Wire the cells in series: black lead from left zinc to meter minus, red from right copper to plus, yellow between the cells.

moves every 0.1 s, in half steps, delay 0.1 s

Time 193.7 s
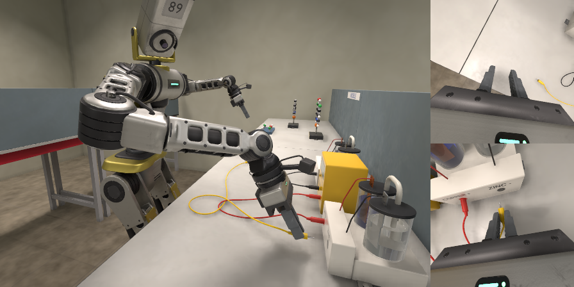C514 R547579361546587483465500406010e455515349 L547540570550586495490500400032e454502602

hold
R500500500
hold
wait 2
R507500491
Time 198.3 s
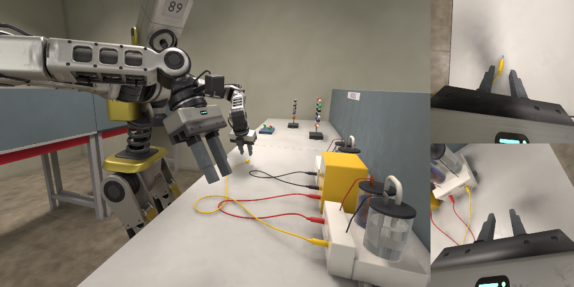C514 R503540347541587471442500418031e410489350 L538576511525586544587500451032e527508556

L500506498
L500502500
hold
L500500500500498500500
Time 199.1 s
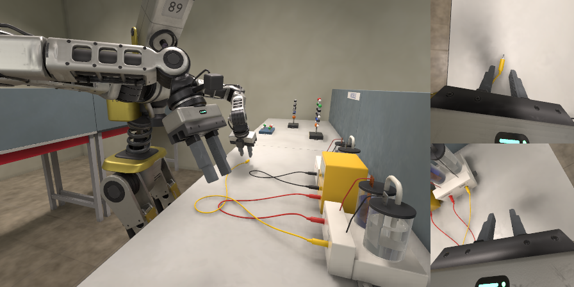C514 R503540347541587471442500419031e410489350 L538578511524587544587500452032e527509556

L511526522
R500500500 L511534524
L506534515
L503526507
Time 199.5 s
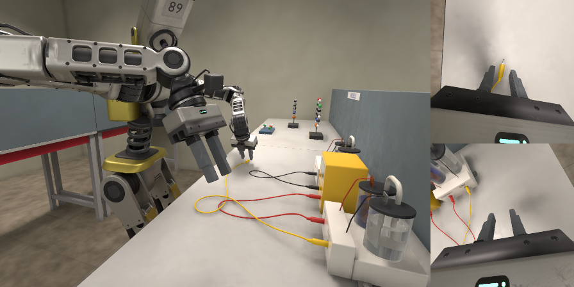C514 R503540347541587471442500419031e410489350 L540583515524587544588500452032e526510558

L502518500
L500510500
hold
hold
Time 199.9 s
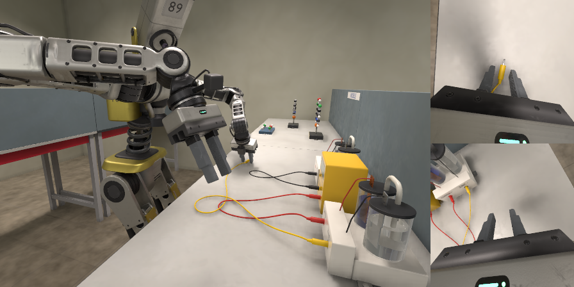C514 R503540347541587471442500419031e410489350 L540587515524587544587500452032e525512558

L498500500500500500468
hold
L500500500
hold
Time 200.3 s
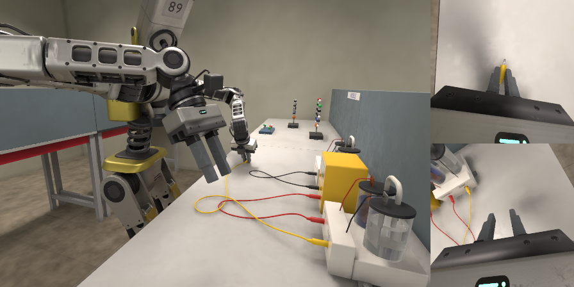C514 R503540347541587471442500419031e410489350 L540587515525586544587500451011e525512558

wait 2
L502478498500506500500
L511456494500518500500
L536446477500538500500
L560452460500556502500
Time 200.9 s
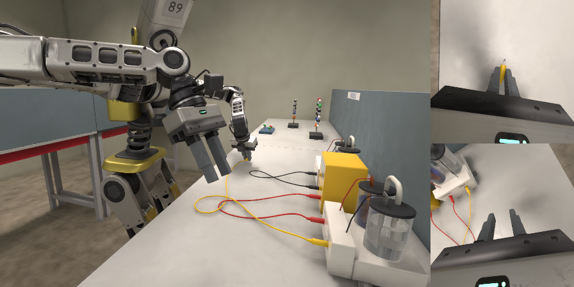C514 R503540347541587471442500419031e410489350 L541582514527587542584500446011e526510559

L581472443500568500500
L592492437500572500500
L595502433500572500500
L593502431498572500500
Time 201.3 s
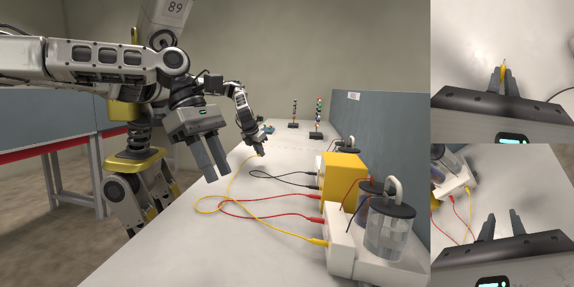C514 R503540347541587471442500419031e410489350 L557576504542587526551500414011e527503557

L591502430498572500500
L591504430498572498500
L586506436498570498500
L577510443498564500500
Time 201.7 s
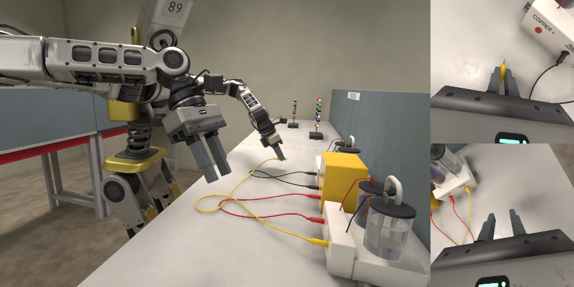C514 R503540347541587471442500419031e410489350 L577576489550587500501500400011e529502552

L561512458498544500500
L542512474498526500500
L524510487500512500500
L515508494
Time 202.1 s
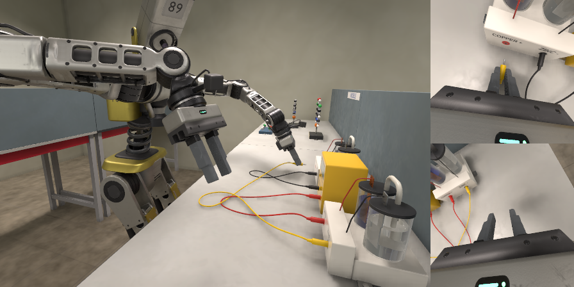C514 R503540347541587471442500419031e410489350 L590578480547587483467499406011e531503547

hold
L504502499
hold
hold
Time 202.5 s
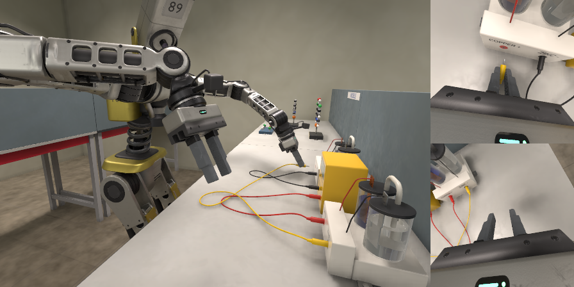C514 R503540347541587471442500419031e410489350 L592579479547587482465500406011e531504545

hold
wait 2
L512500502
L522500501500502498500
L522500499
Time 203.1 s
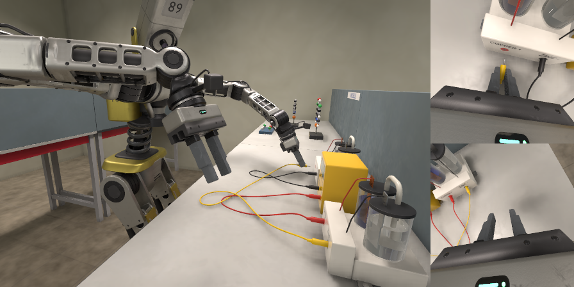C514 R503540347541587471442500419031e410489350 L594579479547587482465500406011e531504545

L518500499
L516500498
L512500498
L513500496
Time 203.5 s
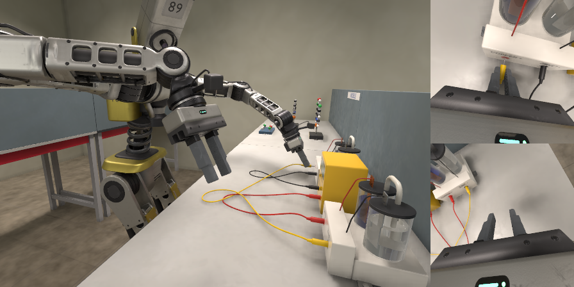C514 R503540347541587471442500419031e410489350 L598579479547586482465500406011e532505542

L515498494
L519498493
L524498491
L525496492
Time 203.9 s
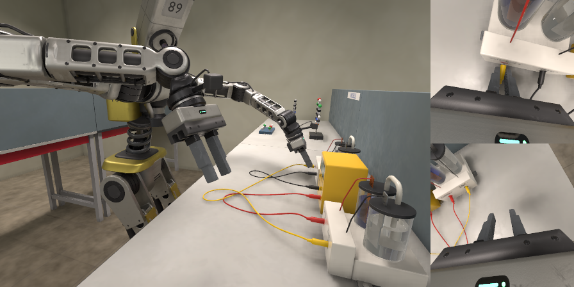C514 R503540347541587471442500419031e410489350 L600579478546587483465500406011e532506540

L530496490
L524496491
hold
L513498496
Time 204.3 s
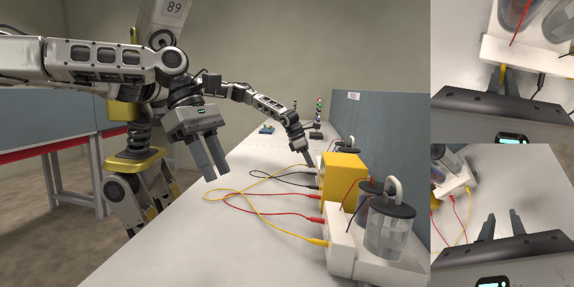C514 R503539347541586471442500419031e410489350 L601579477545588483465500406011e532507537

L504500499
L502500500
hold
hold
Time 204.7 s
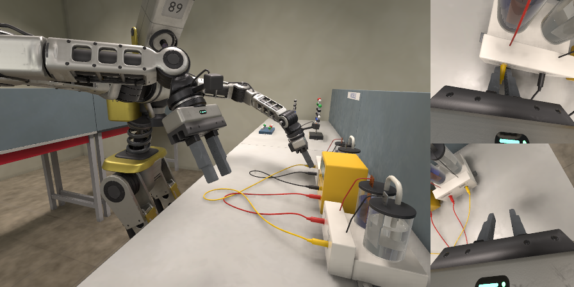C514 R503540347541587471442500419031e410489350 L601579477546587483465500406011e532506538

L504498499498500498521
hold
hold
hold
L496498501
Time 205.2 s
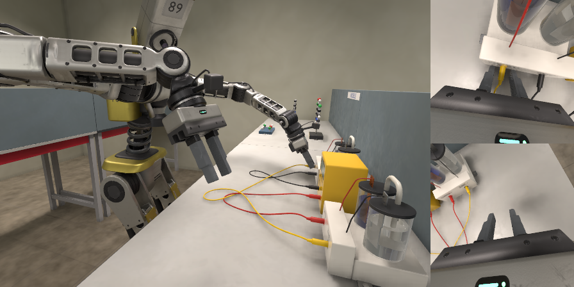C514 R503540347541587471442500419031e410489350 L602579477547586482465500406032e532506538

L487484504
L476466511e500466524
L455444516e496452544
L438426523
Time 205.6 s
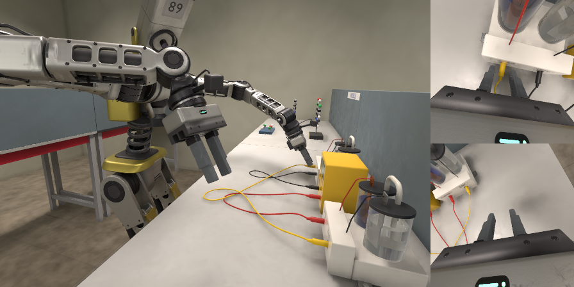C514 R503540347541587471442500419031e410489350 L599576478547586482465500406032e532503542

L425420527
L419420531
L421424529
L427430526
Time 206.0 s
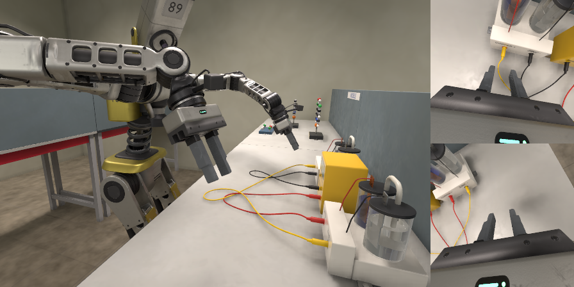C514 R503540347541587471442500419031e410489350 L584559484548586482465500406032e528492556

L443448520502500502500
L461466515
L483484508
hold
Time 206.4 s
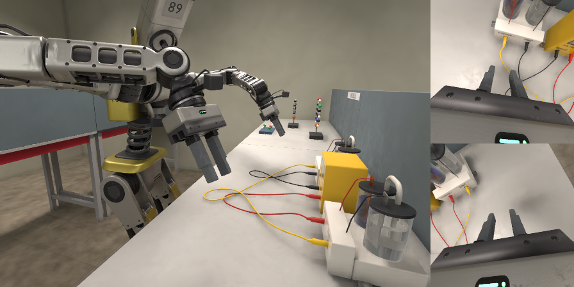C514 R503540347541587471442500419031e410489350 L572548488547586482465500406032e522486565

L500500500
hold
hold
hold
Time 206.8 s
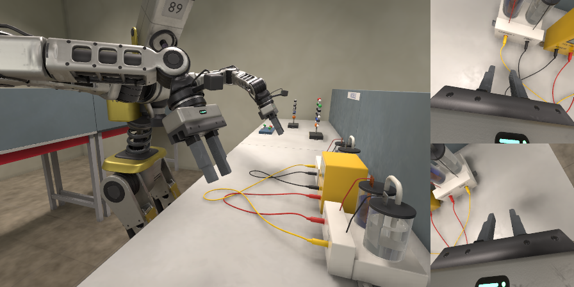C514 R503540347541587471442500419031e410489350 L571547489547586482465500406032e522486565

hold
hold
hold
hold
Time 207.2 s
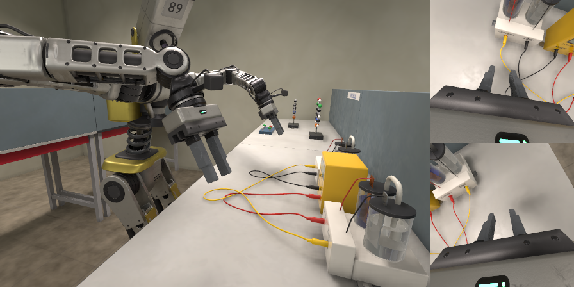C514 R503540347541587471442500419031e410489350 L571547489547586482465500406032e522486565

done
